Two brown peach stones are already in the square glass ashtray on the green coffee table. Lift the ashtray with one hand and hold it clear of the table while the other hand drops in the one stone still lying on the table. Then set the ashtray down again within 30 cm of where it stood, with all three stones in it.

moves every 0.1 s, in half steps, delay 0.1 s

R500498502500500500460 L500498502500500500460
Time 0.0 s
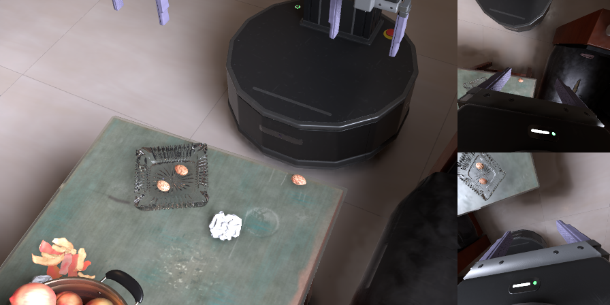C551 R444709522500600500412500548110e474597587 L558697477500600500588500452110e606592536

R499504492498500500460 L496508496500494500460
R498510480494498499460 L487522487500486500460
R496520464490496497500 L478534478500478500500
R493526450486494497460 L473540475498472500460
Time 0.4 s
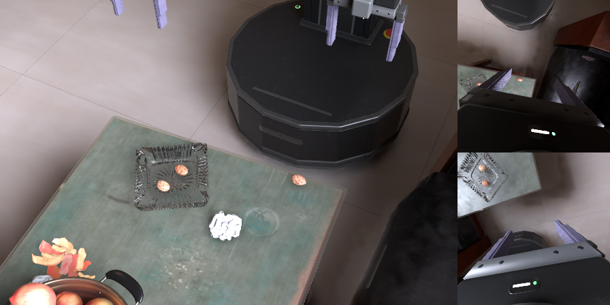C551 R443711518501600497412502547098e473598586 L556700475500600501591500459103e604592534

R490532443481492496460 L471542475498468500460
R492532441477490496460 L474540479500466500462
R492530441476490497461 L476536478500464500500
R492528443476492497500 L476534480498466502500
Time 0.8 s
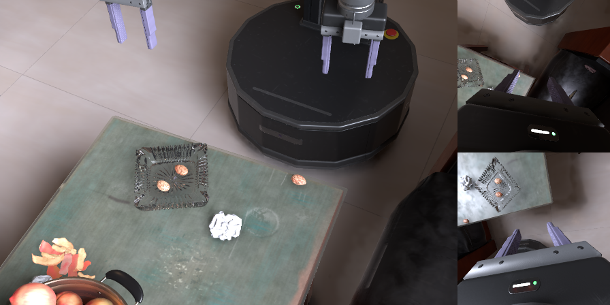C551 R442718506504599484409511540062e469603581 L550710470501600501599500483067e597597526

R492526445477492494500 L478534480498466502500
R495524448477490494500 L478532480498466500500
R493524448476490497500 L478532480498466500500
R493524450476490497500 L480532482500466500500
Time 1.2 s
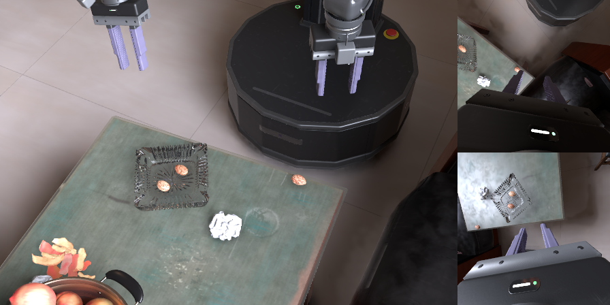C551 R440724493510594468407520531037e462610578 L545718465500600500600500509052e590601520

R495524450477490494500 L480530482500466500500
R495522450477492494500 L480530482498466500500
R495524450475492495500 L480532482498466502500
R495524450476490497500 L480534482500466502500
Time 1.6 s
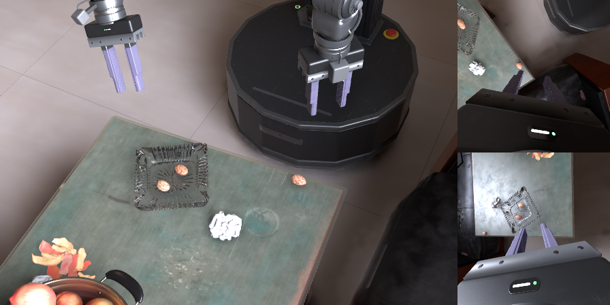C551 R438730482516587453406528520037e454619578 L540725461500600500594500535052e584606515

R493524448476492497500 L480534480500468500500
R495526448475492495500 L480534480498468500500
R497530448477490494500 L480536482498466500500
R496532446477490496500 L478536482500466500500
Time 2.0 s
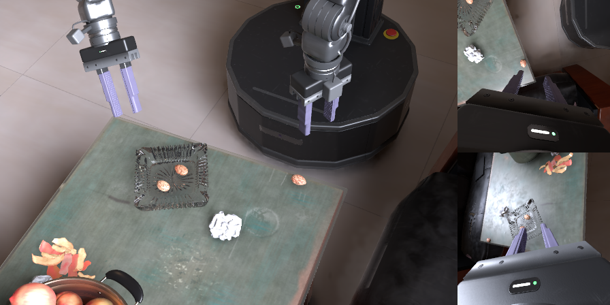C551 R437736470522577440406534508037e445634578 L535733456500600500581500558052e577613511

R498534444477492496500 L480540480500466500500
R498538444477492496500 L478544480498466502500
R501542450483494496500 L478552480498466502500
R502544460490496497500 L480560482500468500500
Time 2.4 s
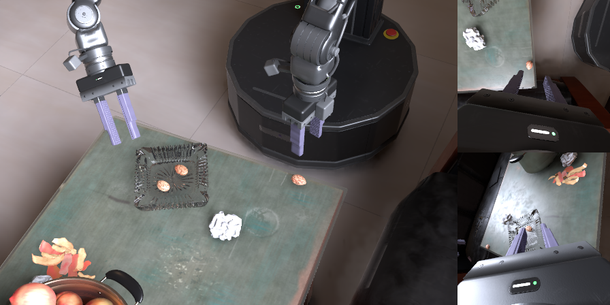C551 R436746457530565430407537496037e443659573 L530744451500600500561500579052e568624506

R507538469494498501500 L484560486500478500500
R506528483 L493550493
R505514491 L498530498
L500510500
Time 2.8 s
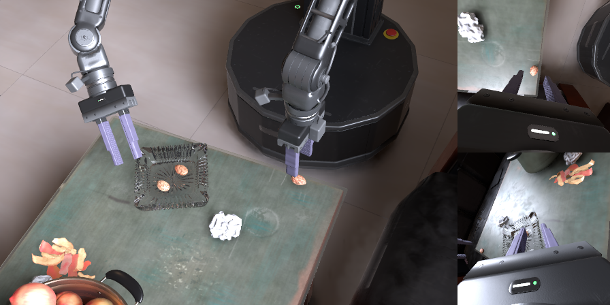C551 R436753452530564429407537494037e446669569 L527755449500600501553499585052e564633503

L500500500498500500500
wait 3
L502498502
R502496502
hold
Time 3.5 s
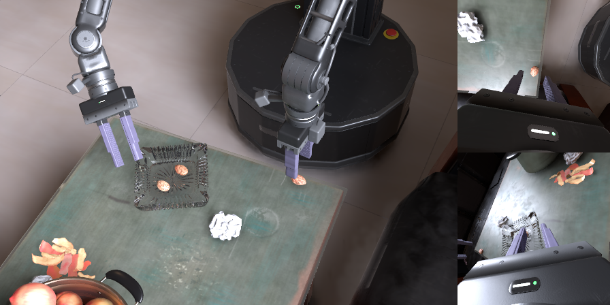C551 R437753452530564429407537494037e446669568 L527755449500600500553500585052e563633504

R500496502
hold
hold
R511516491 L502520502500502500500
R520536482498500498500 L504542504500504500500
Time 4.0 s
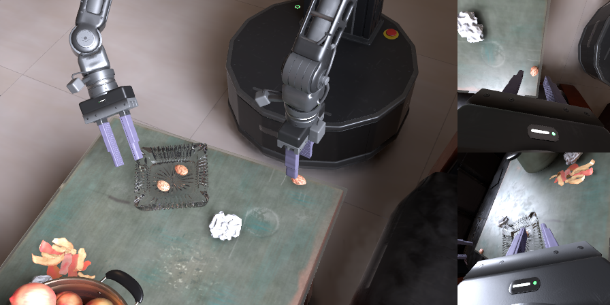C551 R437753452530564429407537494037e446668569 L527755449500600500553500585052e564633504

R526548483 L504554502500506500500
R523546490 L502552500
R520538496 L500542502500502502500
R512526501 L500526502
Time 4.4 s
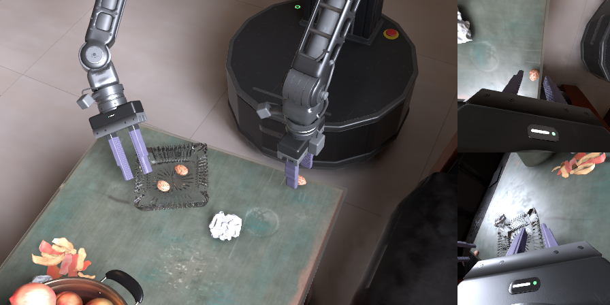C551 R441762449531563429408538493037e452678564 L528766449500600500556500583052e562640501

R504512502 L502512500
hold
R502498502
hold
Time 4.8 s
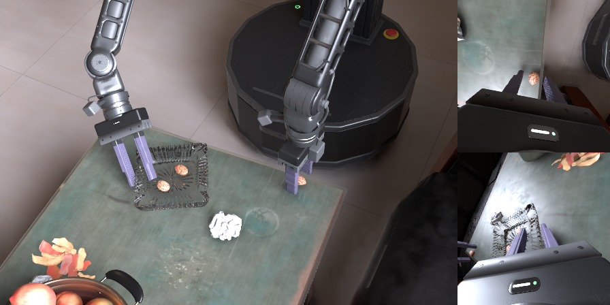C551 R442766448531563428408538494037e454681564 L528770449500600500556500583052e562643501

R500498502500500500464 L500498502500500500460
L500498502500500500460
L500498502500500500460
R502496502 L500498500500500500460
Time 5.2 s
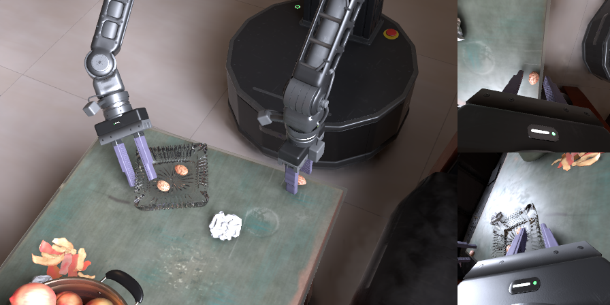C551 R442766448531563428408538494036e454681564 L528770449500600500556500583049e562643501

L500498500500500500460
hold
hold
hold
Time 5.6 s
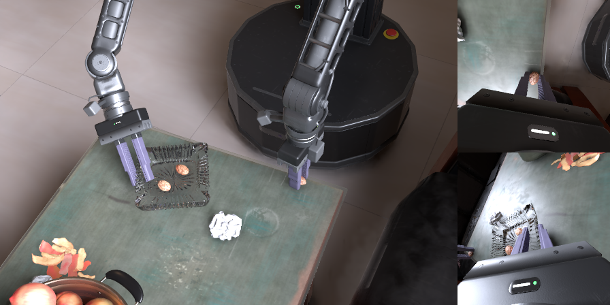C551 R442766448530563428407537494023e453681564 L528770449500600500556500583022e562644501

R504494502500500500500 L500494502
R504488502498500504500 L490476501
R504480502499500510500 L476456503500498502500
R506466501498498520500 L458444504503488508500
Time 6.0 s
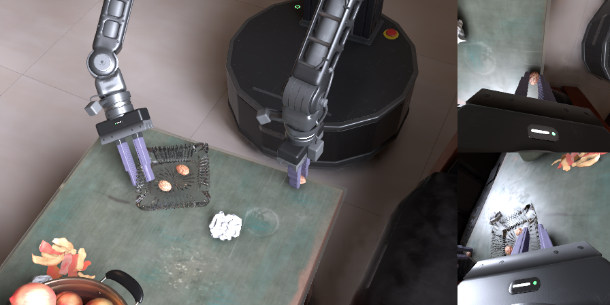C551 R443766448529564428407535494023e452679564 L527768449500600500556500583022e562642501

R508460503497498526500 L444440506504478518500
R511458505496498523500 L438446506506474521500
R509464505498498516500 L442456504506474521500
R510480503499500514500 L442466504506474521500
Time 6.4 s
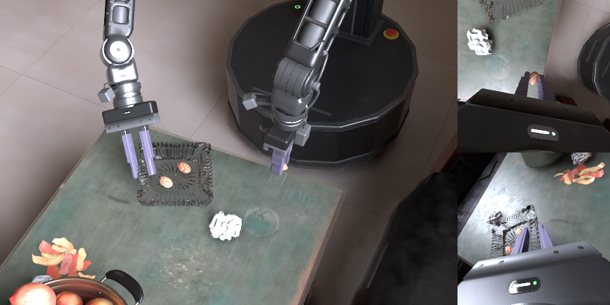C551 R444759448517567427402518493026e448666567 L515756450489599502544503590022e563636503

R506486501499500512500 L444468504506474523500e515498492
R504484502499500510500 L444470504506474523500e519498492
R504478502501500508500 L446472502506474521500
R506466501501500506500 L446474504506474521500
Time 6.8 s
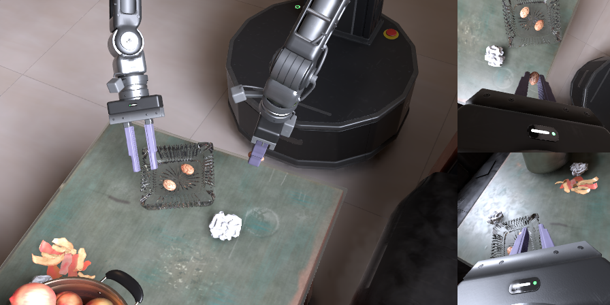C551 R446754449510568427401508493020e448657566 L501748451470595503522503598022e566634502

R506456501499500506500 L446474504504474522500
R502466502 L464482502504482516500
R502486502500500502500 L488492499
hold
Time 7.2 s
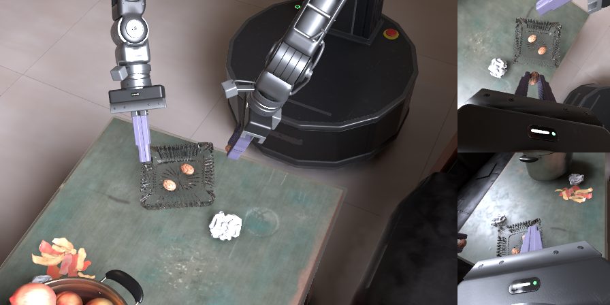C551 R446747449508568427400504493000e449650566 L492744451458591501506502600022e567633502

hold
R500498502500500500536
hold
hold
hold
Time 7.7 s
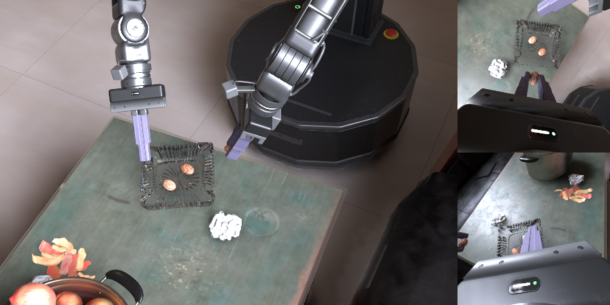C551 R446747449507568427400504493000e449650566 L492744451458591501506502600022e567633502

hold
hold
hold
hold
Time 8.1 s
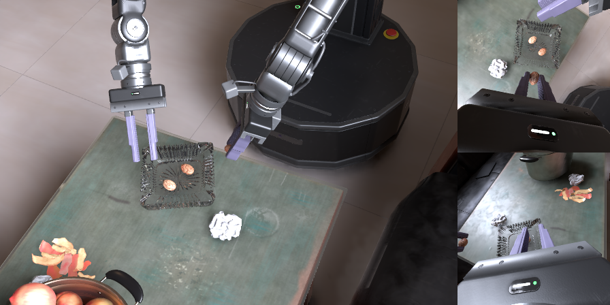C551 R446747449507568427400504493035e449650566 L492744451458591501506502600022e567633502

hold
R496504500500500496500
R488514501501500488500
R482524500502502480500
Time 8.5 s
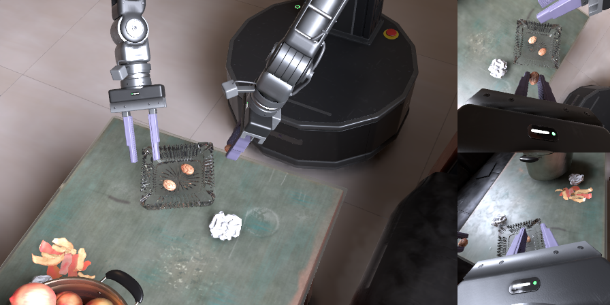C551 R446748449508568427400505493036e448651566 L492744451458591501506502600022e567633502

R480528500501502472500
R488534501501502468500
R494538503503502468500
R506540501501500476500
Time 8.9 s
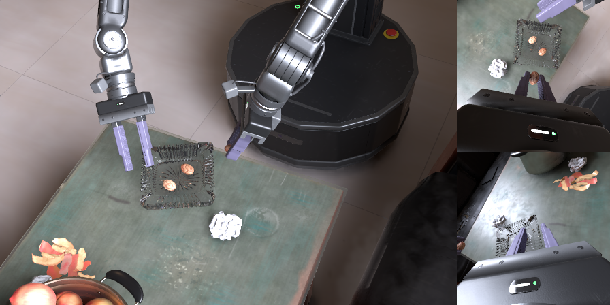C551 R442754449521566428403525495036e447664567 L492744451458591501506502600022e567633502

R514544503501500486500
R516538502
R514528503500500498500
R508516501
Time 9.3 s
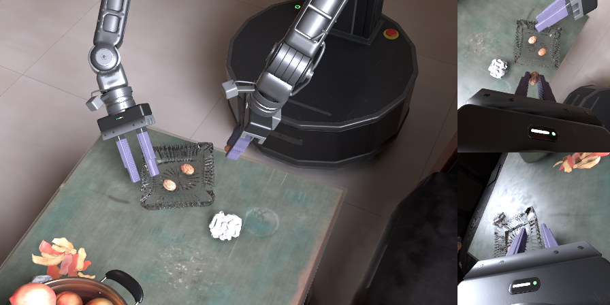C551 R444764449529564428407537495036e450676565 L492744451458591501506502600022e567633502

hold
hold
R502496502500500500464
hold
R500498502
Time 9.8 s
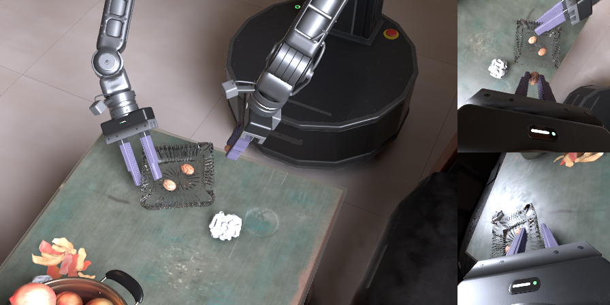C551 R445766449529563428407538495036e451678565 L492744451458591501506502600022e567633502

hold
hold
hold
hold
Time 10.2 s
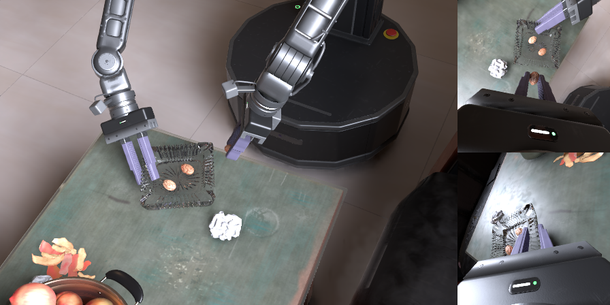C551 R445766449529563428407537495023e451678565 L492744451458591501506502600022e567633502

R502494500500502504500 L496498500
R504486500499502510500 L488498501
R506474499498500516500 L478496504
R508462501499500524500 L472494505498498502500
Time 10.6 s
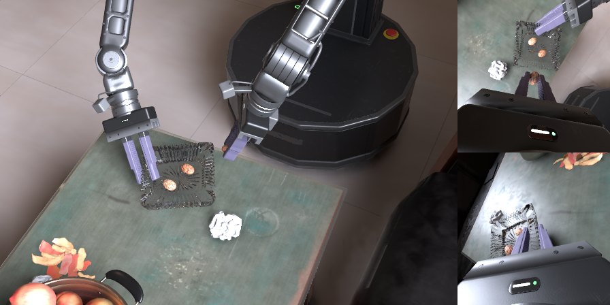C551 R445765449525565428405532496023e450676566 L490744451458591501506502600022e566634502

R510460503499500526500 L464490504496498504500
R510464503498498522500 L458486502495498507500
R508468503497498514500 L456484503495498507500
R506472501497498508500 L454484503495498509500
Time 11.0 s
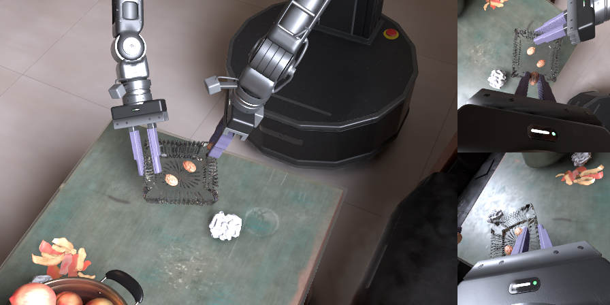C551 R448758449511568428401512495023e448660566 L480742452455589498504505600022e562635504

R504474502499500506500 L454484503495498509500
R506472499498500504500 L456484503495498507500
R508462501498500502500 L458486502495498507500
R506450501498500502500 L462492502497498506500
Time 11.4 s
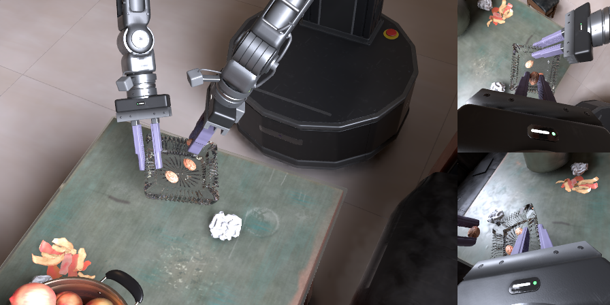C551 R448754449507569428400505495024e449655565 L471739452451587495503508600022e559635505

R506440501498500500500 L468496503498498504500
R504434502 L476500503
R502440502 L484504502
R502454500 L488504501
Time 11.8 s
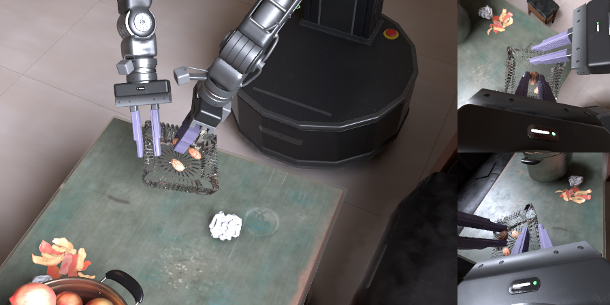C551 R449741449505568427400503495024e451642566 L464739452449586493502509600022e554639506

R502474500 L492506501
R502484500 L494508501
hold
L500500502
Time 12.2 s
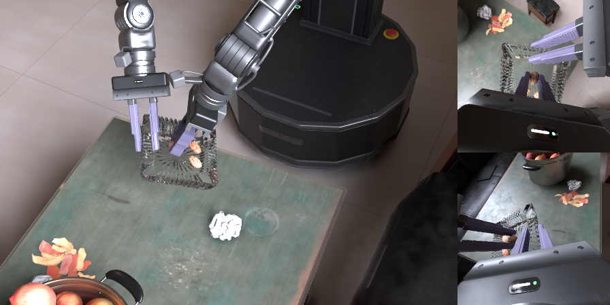C551 R449739449505568427400503495024e452641566 L463741452449586493502509600022e553641506

hold
hold
L502498502500500500514
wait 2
R502492504
